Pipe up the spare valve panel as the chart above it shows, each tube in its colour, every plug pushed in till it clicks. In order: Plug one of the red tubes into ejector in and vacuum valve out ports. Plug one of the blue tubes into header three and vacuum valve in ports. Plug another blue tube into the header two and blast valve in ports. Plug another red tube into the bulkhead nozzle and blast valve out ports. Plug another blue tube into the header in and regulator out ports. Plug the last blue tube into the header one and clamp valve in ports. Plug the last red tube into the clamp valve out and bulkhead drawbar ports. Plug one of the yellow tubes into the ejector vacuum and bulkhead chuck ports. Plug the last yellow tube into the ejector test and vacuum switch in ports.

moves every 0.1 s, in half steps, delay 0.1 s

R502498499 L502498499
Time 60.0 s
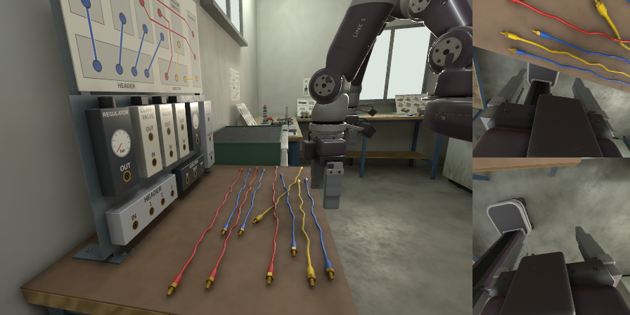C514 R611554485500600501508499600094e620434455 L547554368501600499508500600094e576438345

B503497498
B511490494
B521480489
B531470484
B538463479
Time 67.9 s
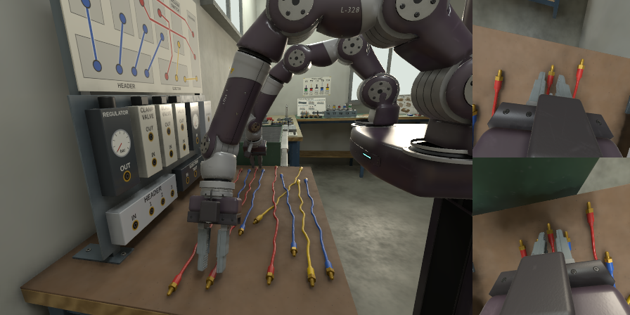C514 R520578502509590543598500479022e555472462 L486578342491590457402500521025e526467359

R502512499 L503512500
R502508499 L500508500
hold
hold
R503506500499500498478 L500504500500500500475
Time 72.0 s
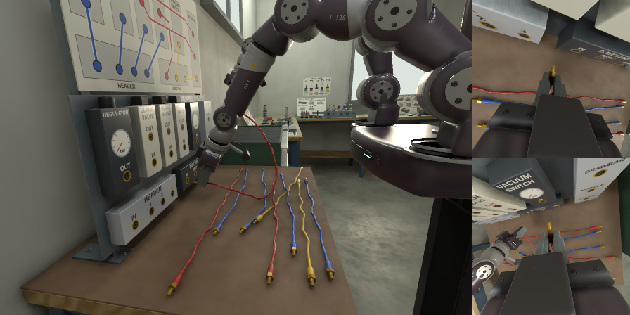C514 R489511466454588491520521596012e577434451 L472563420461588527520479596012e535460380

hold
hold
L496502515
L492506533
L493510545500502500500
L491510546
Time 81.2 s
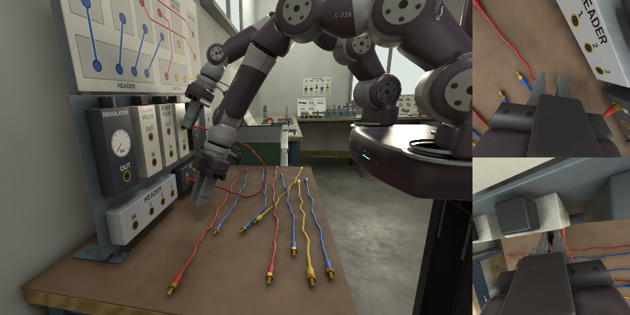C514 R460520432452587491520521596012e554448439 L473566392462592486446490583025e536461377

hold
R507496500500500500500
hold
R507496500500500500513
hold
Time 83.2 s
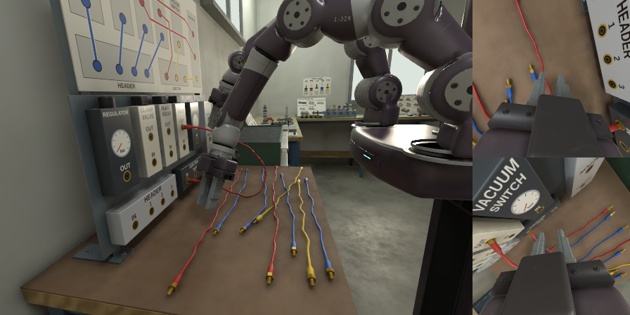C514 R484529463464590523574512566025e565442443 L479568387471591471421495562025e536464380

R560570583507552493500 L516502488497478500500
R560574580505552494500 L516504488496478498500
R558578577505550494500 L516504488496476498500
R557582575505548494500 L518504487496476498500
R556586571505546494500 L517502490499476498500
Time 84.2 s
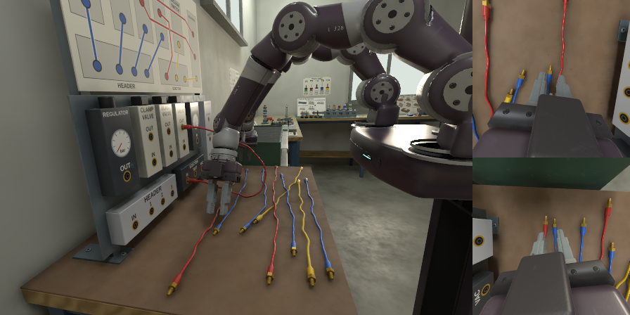C514 R508569497501590544600500498025e553465457 L486570383487590458404499529025e534467382

R511516509502508499500 L505500496
hold
L503498498
R502498499
hold
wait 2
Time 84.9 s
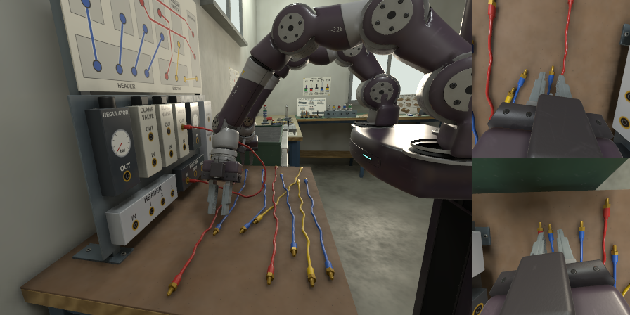C514 R509570498502590544600500496025e553467458 L486570382488590457404500527025e534468382

L500498497
R500498497
hold
R502498499
hold
R502502499 L502502499
R502512496501504502500 L502512499
R502522496501506502500 L504522499
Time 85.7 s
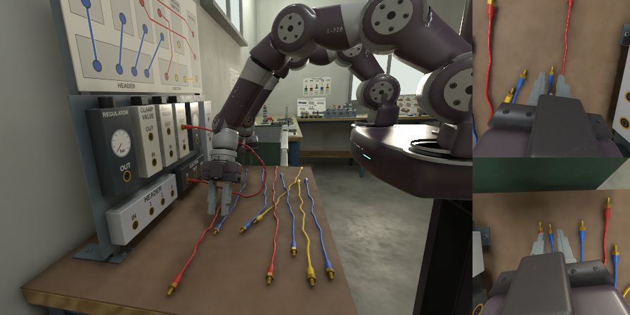C514 R509572497502590544600500495025e552468458 L486571382488590457404500527025e533469382

R502528496500508500500 L504532499
R503530498500506500500 L504532499503500500500
R503522498 L504522499
R505512496 L506512498
R505508496 L506510498
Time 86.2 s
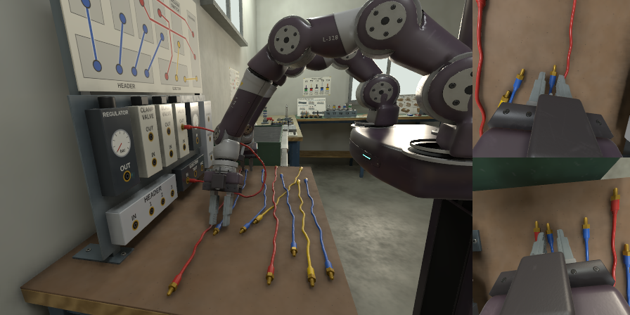C514 R509578497504590544600500491025e550473459 L487578382488590458404500527025e532473383

R503508498 L503510498
R502508499 L502510499
R500506500 L502506499
hold
R502502499
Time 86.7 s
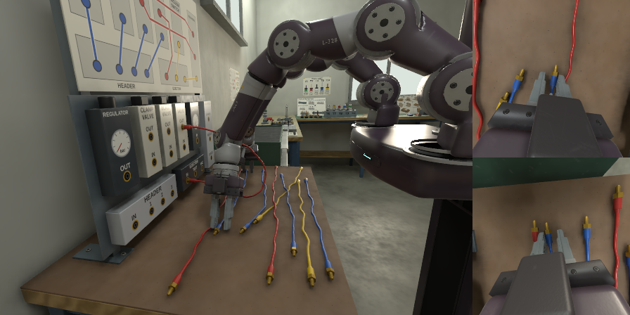C514 R509580497504590544600500491025e550475459 L487580382488590458404499527025e532475383

hold
hold
R502502499500500500475 L502500499500498500475
hold
hold
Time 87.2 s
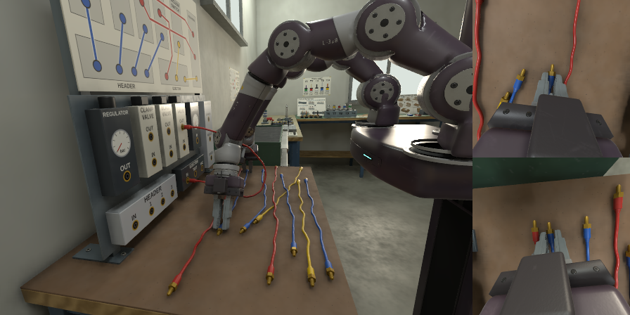C514 R509580497503590544600501491012e550475459 L488580382488590458404500527012e532475383

hold
R502500499
R503494500 L500492497
R506480501 L505478496
R513458501 L513458493
R530442498 L531444488
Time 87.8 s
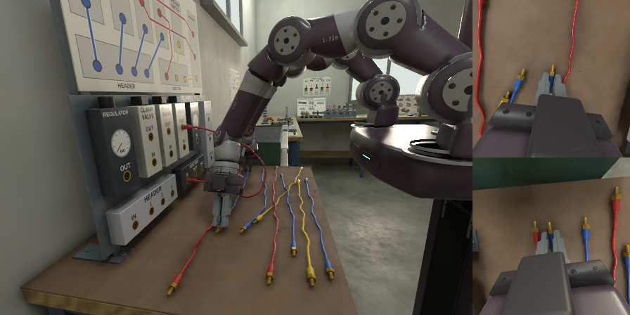C514 R511575497503590544600501491011e551471458 L489575382488590459404499527011e533471382

R554436493 L554438483
R571440486499500498500 L572442480499502498500
R579452480497498500500 L586456479499504496500
R569458472494492499500 L585470481499508491500
R537454463488482501500 L567478486500518483500
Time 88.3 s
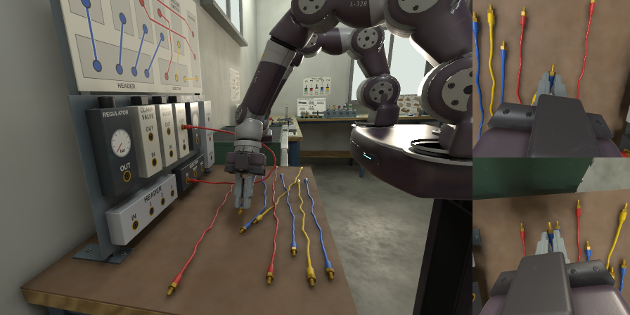C514 R527561492500591541600502496011e565454455 L508563378489591459405502532011e545454379

R500444453482472503500 L543480494502528476500
R465436444476464505500 L520482500503534470500
R443434438471460508500 L504482502505540469500
R431438436469458512500 L492484506509544471500
R431448436470458517500 L484486509514546478500
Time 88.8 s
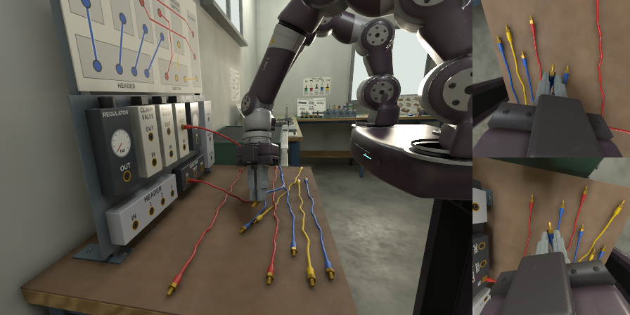C514 R517547479485597521596510525011e572441452 L511559378499594465422521560011e546449376

R434456436471458521500 L475490513517546483500
R434462436469460525500 L466494515520548490500
R434470439470460527500 L456498517522546496500
R434476439472460530500 L445498520524546502500
R437482440475462533500 L439502522524546510500
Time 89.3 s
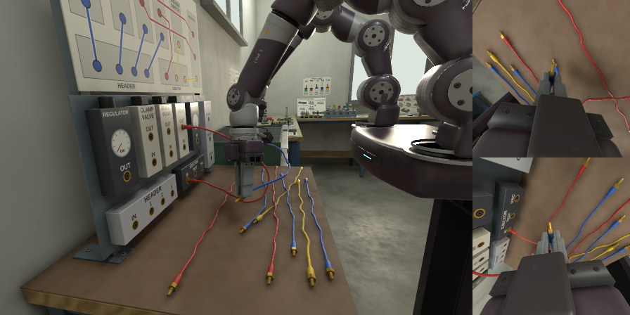C514 R500538463464592488577537551011e571440454 L500558383496599484456512589011e543448371

R438486441474464536500 L434506521525546514500
R442494443477464536500 L429506522522544521500
R441500446478464538500 L424508525522544526500
R445506448482464540500 L424512525521542532500
R450510452484466539500 L425510522519538533500
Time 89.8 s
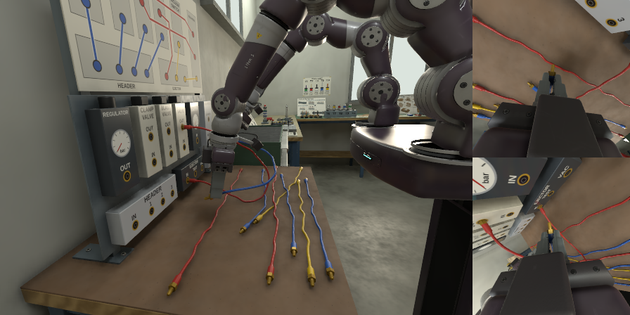C514 R483538448446570454537569562011e566451457 L479561390474596513499486599011e537452367

R457510457484470536500 L430508519515532531500
R467508465488476531500 L443506514512526526500
R477506475492484523500 L463504510508518521500
R488502484495490514500 L480500507505512514500
hold
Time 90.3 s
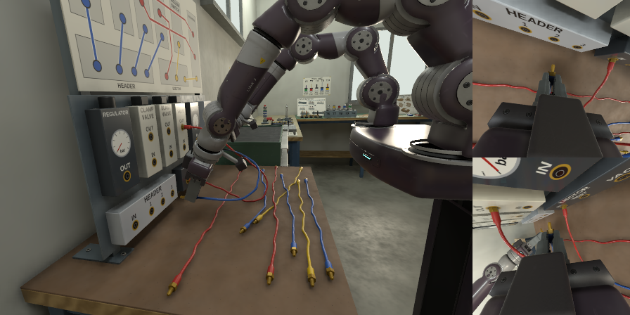C514 R476540441442556440513579560011e560463459 L468563393461588526519480596011e536461364

L501498502
hold
hold
hold
L496504515
L489508533502502499500
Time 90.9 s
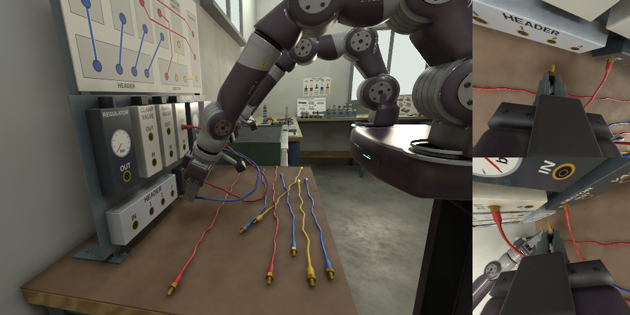C514 R476540441442555440513579560011e559463459 L467563395461588527520480596011e536462364

L487512544
L487510544
L485506538500500500500
L485504531500502500500
L484502519
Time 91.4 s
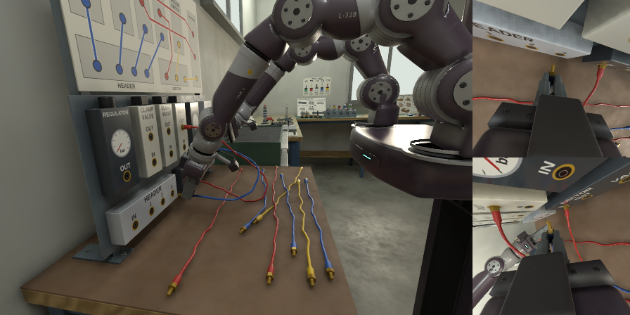C514 R476541441442555440513579560011e559463459 L462566406462588527521480596011e531466371

L484500512
L485498506500500500500
L485500503
L482498503
L482498503
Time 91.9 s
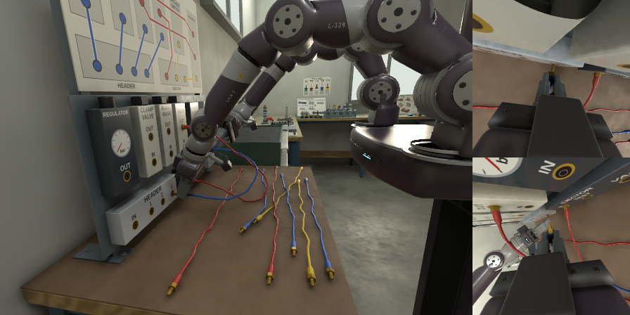C514 R477540441442555440513579560011e559463459 L458566407463589527521480596012e528468372

L475498503
L475500503
L475500503
L469500505
L463502507
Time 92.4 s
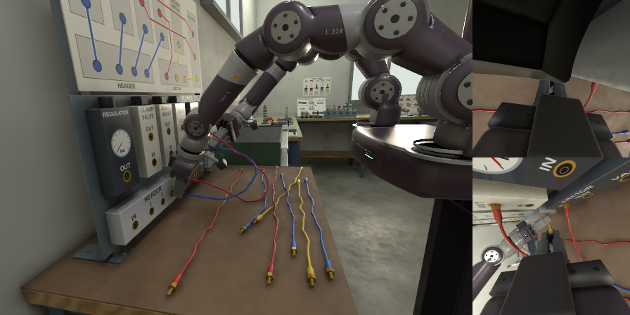C514 R477540441442555440512579560011e559463459 L456566408464589527521480596011e526471372

L463502507
L463502507
hold
L472502506
L482502503
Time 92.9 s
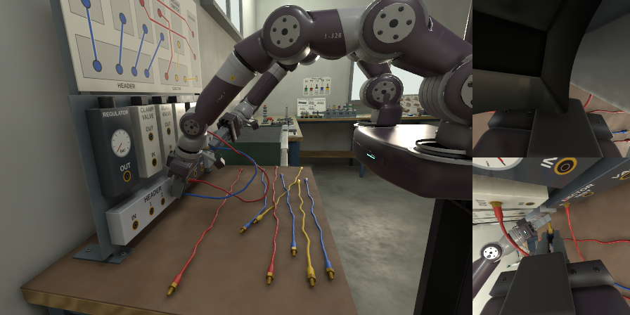C514 R477540441442555440512579560011e559464459 L455566408466590527521480596012e525472372

R493504500 L493502500
L502502499
L504500499
hold
hold
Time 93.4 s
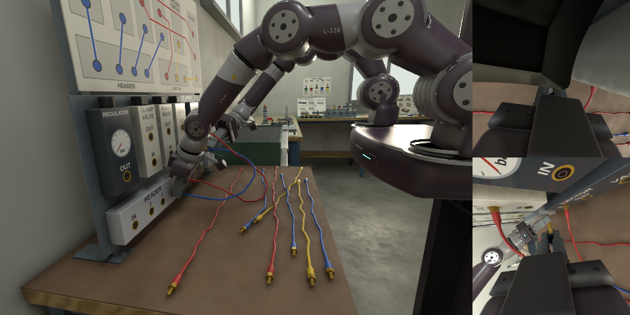C514 R476541441442555440513579560011e559463459 L455566408463589527521480596012e526470372

hold
hold
L503500498500500500514
hold
hold
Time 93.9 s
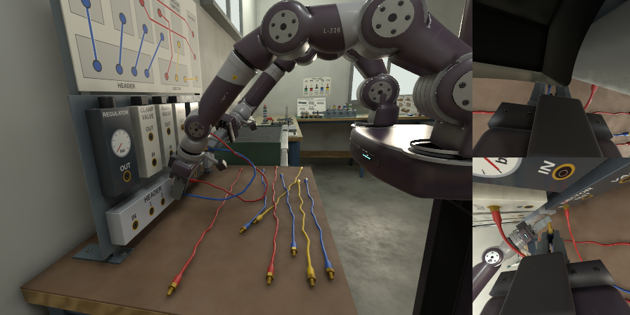C514 R476541441442555440513579560011e559463459 L456567408463589527521480596026e527470372

hold
hold
L503494498
L506490495
L512480489500496500500
L518470477500490500500
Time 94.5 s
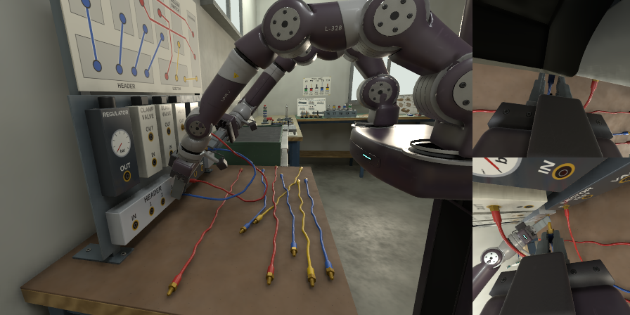C514 R476541441442555440513579560011e559463459 L457565407462589527520480596026e528468372

L525456460497480500500
L532452442496470498500
L537458431495458496500
L540466429494450495500
L545480436494446495500
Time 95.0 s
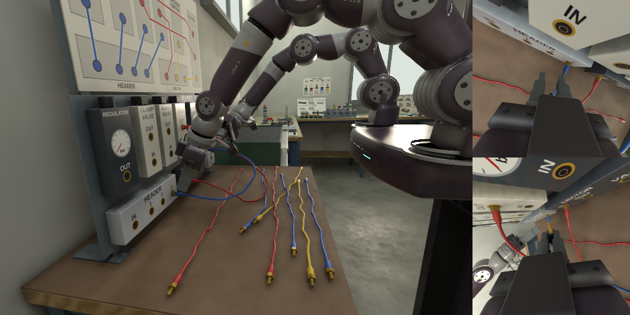C514 R476541441442555440513579560011e559463459 L466554391458590509485483597026e535453368

L547492446492444496500
L551506461492444496500
L553518474492444496500
L558534488492444496500
L560546501492446496500
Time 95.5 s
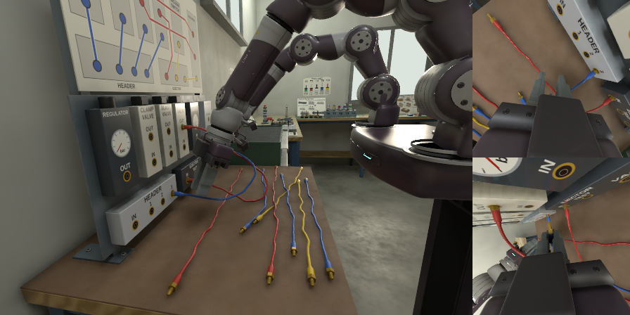C514 R476541441442555440513579560011e559463459 L478557383462591485443490582026e543454371

L558552512492450496500
L552550517495458496500
L539538516496470498500
L524522510499482498500
L514510502500490500500
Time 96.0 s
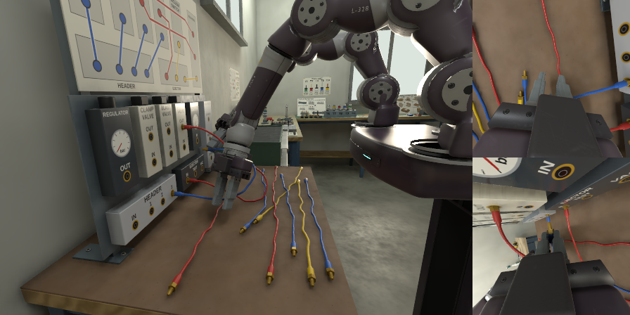C514 R476541441442555440513579560011e559463459 L489568387472591469419495559026e543462379

hold
hold
hold
R489492485
R476488473
R470484465
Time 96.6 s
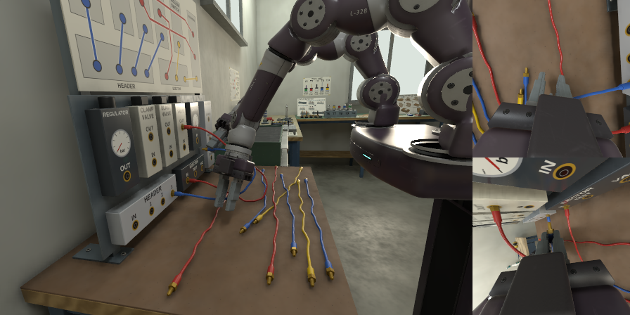C514 R474539438442555440513579560011e558463458 L490569387472591469418495558026e543463380

R470484462
R472484468500502503500
R476488478
R479492488
R482494496
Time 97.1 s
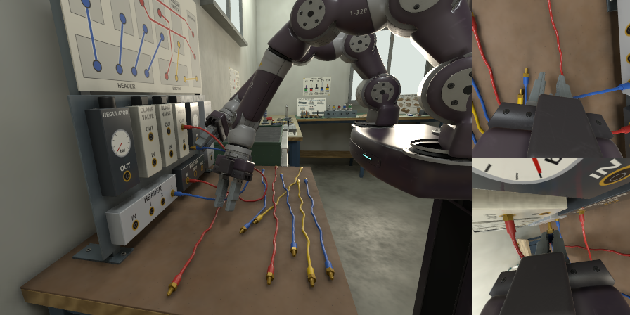C514 R467537432442555440513579560011e555464454 L490569387472591469418495558026e543463380

R483496500
R482498503
R482498503
R484498502
R481498504
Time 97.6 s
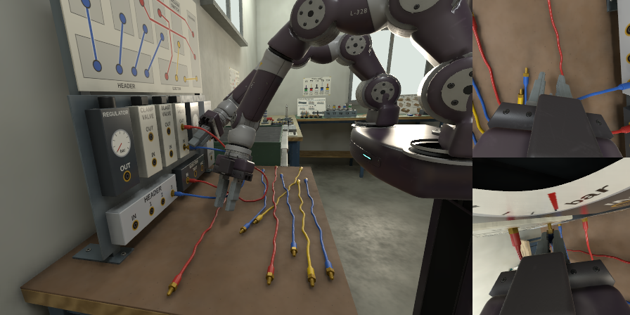C514 R462536432442554440512579560011e552467455 L490569387472591469418495558026e543463380

R478500504
R474500504
R469500505
R465500506
R463500507
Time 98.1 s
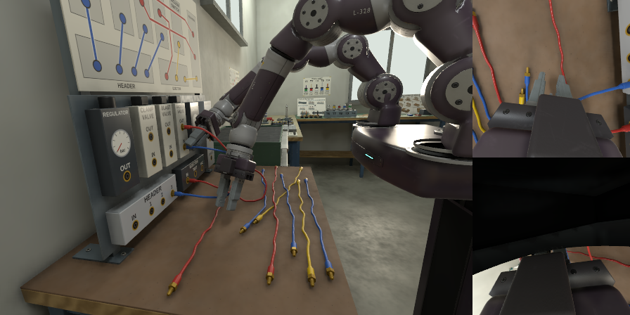C514 R460536433444555438512580559011e549470456 L491568387472591469418494558026e543463380

R460500507502506503500
R463500507
R471500504
R482500503
R493500500
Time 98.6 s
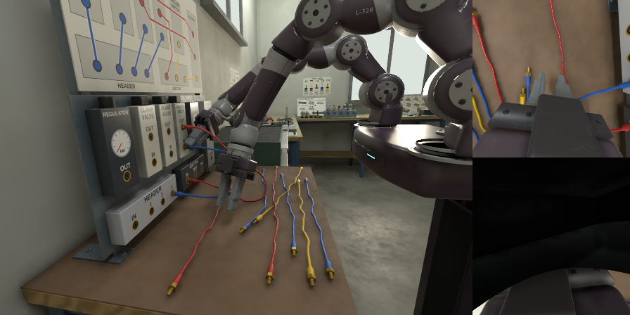C514 R460536433445555438513579560012e549470456 L491568387472591469418495558026e543463380

R503500498
R505500496
hold
hold
R503500498501500502514
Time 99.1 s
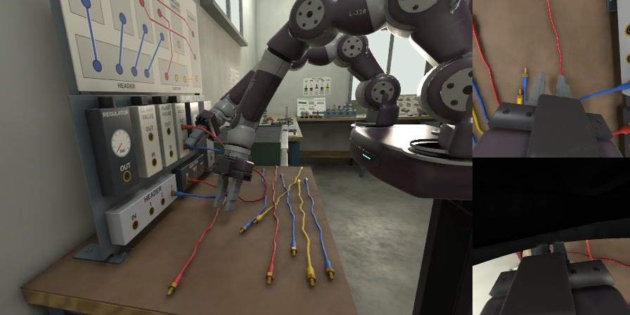C514 R460536433442555440513579560011e551468455 L490569387472591469418495558026e543463380

L503498498500498500500
R506494501 L508500497499496498500
R508490504 L509500496499494498500
R517488513500504497500 L509500496500492500500
R526486523501508492500 L511500495500490500500
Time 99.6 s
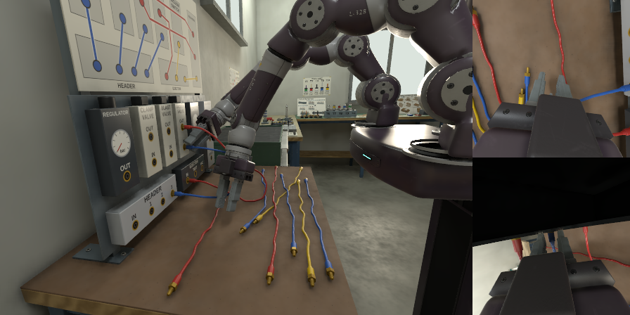C514 R462535434441555441513579560025e552466455 L491569386474591468416496554026e543463380

R537486535505514484500 L513500493499490498500
R547490545508520477500 L513500493499490498500
R554498550512528469500 L511500495499490498500
R558504552515534462500 L511500495500490500500
R561510554515538459500 L511500495500490500500
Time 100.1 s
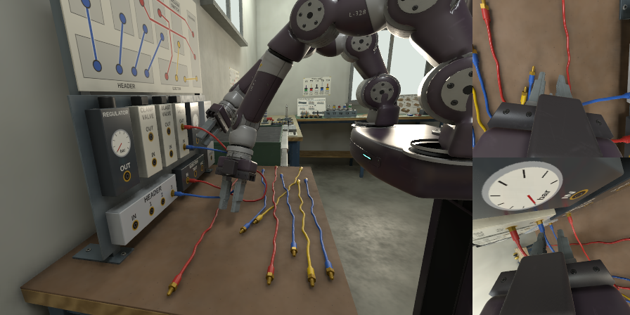C514 R472534445444569455538570560025e561453455 L493569385478591465412497547026e543463380

R563516556518538460500 L511500492497490500500
R565522559522540462500 L511500492497492500500
R567526562523540464500 L511500495499492498500
R569530561523540466500 L511500495499490498500
R571534564525542467500 L513500493499490498500
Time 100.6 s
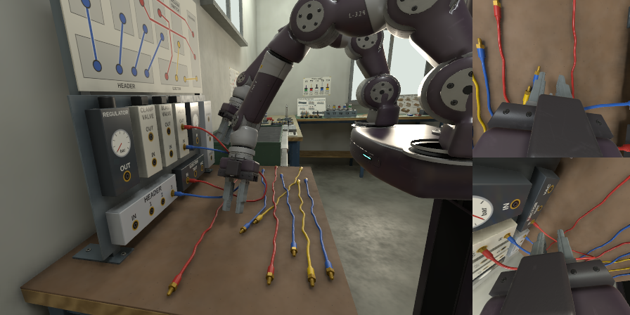C514 R490540462462592489580538546025e564444454 L496570384483591462408498538026e543464381

R572538566528542470500 L513500493500490500500
R575544567529542472500 L511500495500490500500
R577550565530544476500 L511500495499490498500
R576556568531546478500 L511500495499490498500
R575562567529546482500 L513500493497492500500
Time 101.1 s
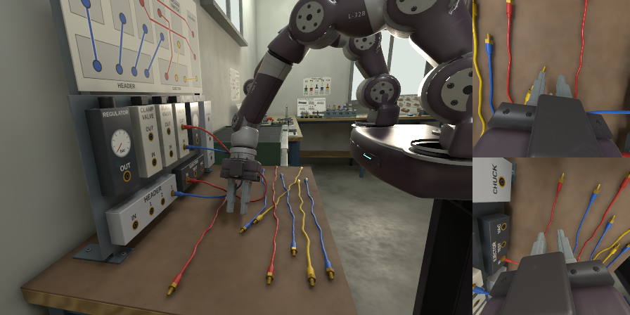C514 R509553479487597521598510516025e562446454 L499570382487590459405500530026e543464381

R575568567529546486500 L513500493497492500500
R569566558527542490500 L511500495500492500500
R561558550524536492500 L508500494500492500500
R544540537518526494500 L506500495499494498500
R528524522510516497500
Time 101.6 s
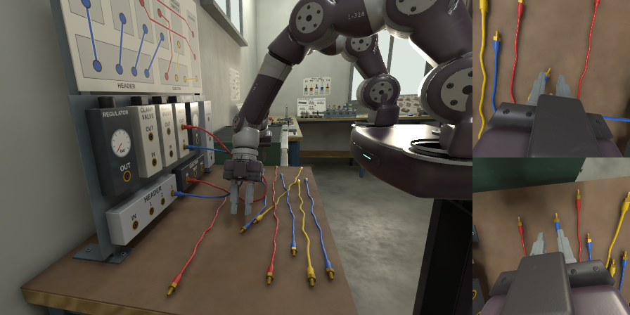C514 R525568493506591540599501484025e558459458 L501570381490590458403500524026e542464381

R514510509506508498500 L503498498
hold
hold
hold
R499510498501498502500 L504506499501512502500
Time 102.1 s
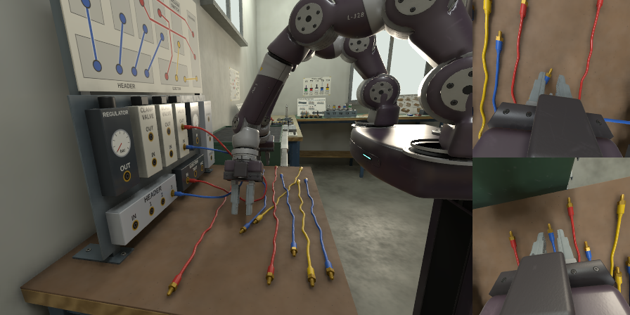C514 R527571495509590543598500479025e558460458 L501570381491590457403501523026e542464381

R499520498500496500500 L508514501501524502500
R499528498500494500500 L512524503500536500500
R499532498 L514530505500540500500
R500528500 L511534502501528502500
R502522499500498500500 L506530501501512502500
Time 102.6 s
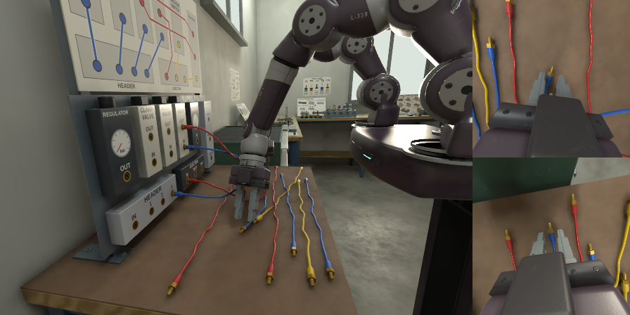C514 R526578495508590543598500482025e555466459 L504577382479590462413500548026e545466382

R502514499 L502522499
R500508497 L502512499
L502504499
hold
hold
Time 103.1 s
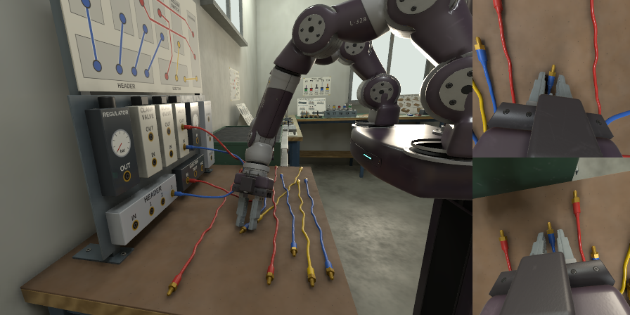C514 R526580495507590544599500483025e555468459 L504580382478590462413500550025e544469382

R502502499500500500475 L502502499500500500475
hold
hold
hold
R502498499 L499500498
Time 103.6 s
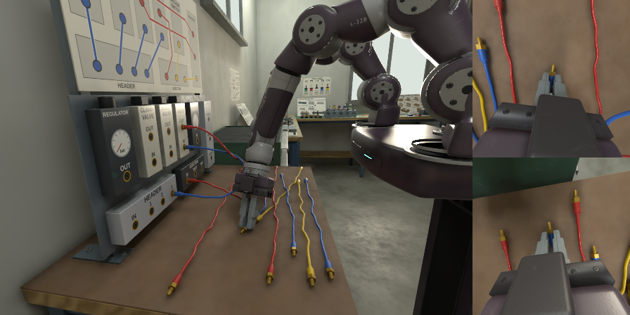C514 R526580495507590544599501483012e555468459 L504580382478590462413500550012e545469383

R502492499 L499496498
R506474501 L502482496
R512448499 L505464494
R514426492500496500500 L510446490
R512410482500490500500 L515436489500502497500
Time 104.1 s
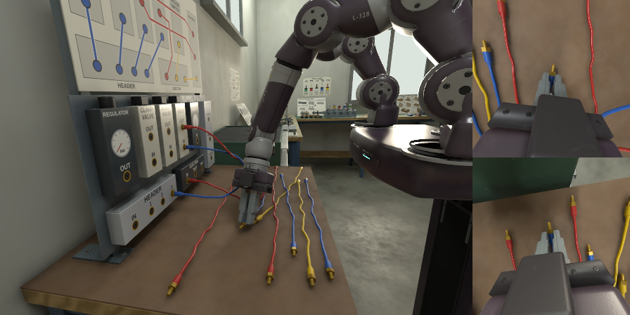C514 R528571495506590544599501484012e559460458 L504574381478590462413499550012e547463380

R498404467500482500500 L512436489501508494500
R480404448499472498500 L500444490501516492500
R463410435499466498500 L484458492502524489500
R452410426499460498500 L469468495503532488500
R447416423500456500500 L460478497505536486500
